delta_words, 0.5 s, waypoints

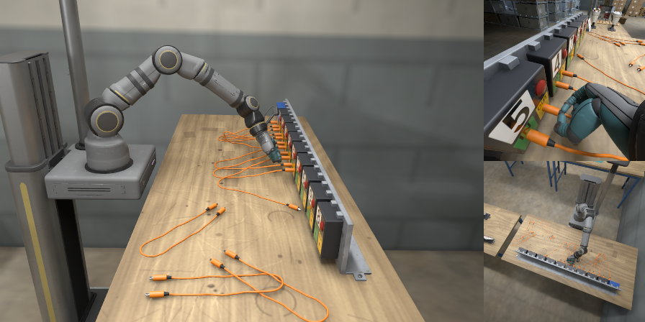R 148 524 1226, 59 79 17, -4 24 -97, 0, tips 14 29 90, 16 44 92, 5 37 55. Base. Camera 1422, 1 40 92, 100 -3 0

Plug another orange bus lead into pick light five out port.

R left 5 up 6 near 1 tipaway 0 open 7t500493501i499511500m500499503 B500500500
